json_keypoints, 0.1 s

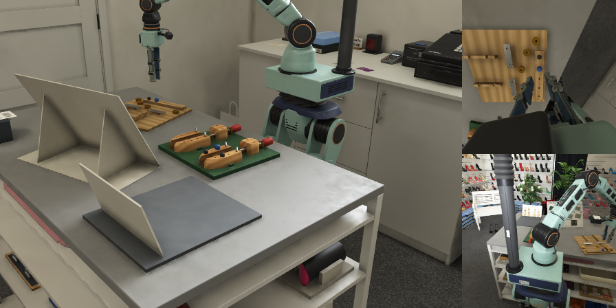R 399 -434 132, 0 1 -100, -84 -55 0, 31. Base. Camera 1462 1218 638, -61 -68 -40, -75 66 1
{"arm": {"points": [399.3, -435.0, 251.9, 420.2, -420.5, 131.9, 377.7, -448.2, 131.8]}, "base": [0.0, 0.0, 0.000]}

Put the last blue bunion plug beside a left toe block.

{"arm": {"points": [399.3, -435.0, 245.9, 420.2, -420.5, 125.9, 377.7, -448.2, 125.9]}, "base": [0.0, -0.1, 0.000]}
